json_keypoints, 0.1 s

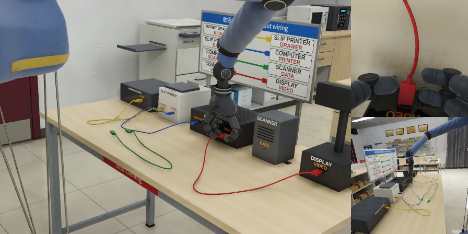R 744 -294 835, 7 0 -100, 4 100 0, 28, tips 0 -26 158, 15 24 160, -15 24 161. Base. Camera -562 -1204 1426, 72 63 -31, 67 -74 4
{"arm": {"points": [735.3, -294.4, 954.5, 743.2, -318.3, 834.7, 745.2, -270.2, 834.9], "thumb": [0.0, -26.4, 158.1], "index": [15.2, 24.4, 159.9], "middle": [-15.2, 24.2, 160.7]}, "base": [0.0, 0.0, 0.000]}

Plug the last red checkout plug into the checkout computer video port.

{"arm": {"points": [735.6, -294.6, 954.8, 743.6, -315.3, 835.1, 745.3, -273.6, 835.3], "thumb": [0.0, -20.4, 158.1], "index": [15.2, 19.4, 159.9], "middle": [-15.2, 18.2, 159.6]}}
